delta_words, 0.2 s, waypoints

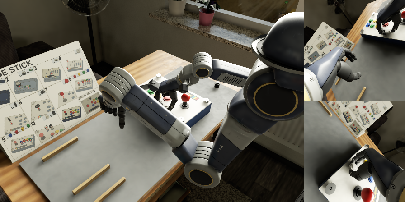R 64 636 772, -1 100 0, -92 -1 40, 19, tips 15 28 124, 24 62 126, 6 61 125, -10 43 56, -22 42 51. L -94 554 610, 1 100 0, 30 0 -95, 45, tips 15 -16 124, 24 -77 125, 6 -77 125, -10 -40 65, -22 -39 59. Base. Camera 715, 1 62 78, 100 -2 0

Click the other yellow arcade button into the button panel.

R up 1 away 1 open 6t500498500i500504500m500504500r500500500l500500500 L right 0 close 1t500500500i500500500r500500500l500500500 B500500500
